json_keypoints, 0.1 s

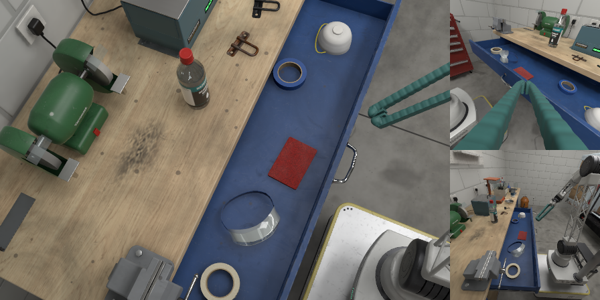R 350 -332 149, 64 51 -57, 63 -78 1, 0. Camera 451 319 1329, 21 -30 -93, -91 -41 -7
{"arm": {"points": [272.9, -393.3, 218.0, 343.6, -324.5, 149.0, 356.2, -340.1, 149.3]}}

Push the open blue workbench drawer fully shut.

{"arm": {"points": [267.6, -401.6, 174.4, 341.9, -337.0, 105.0, 353.5, -353.3, 105.1]}}
